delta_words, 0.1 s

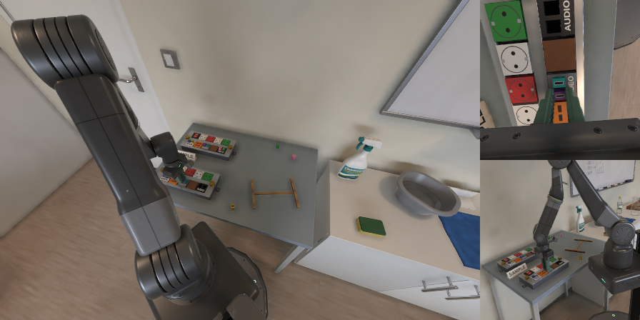R -270 679 458, 2 100 -1, -31 -1 -95, 16. Base. Head -43 50. Camera 736, 0 76 64, 100 0 0

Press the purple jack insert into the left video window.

R up 1 tipright 1 open 11 B500500500
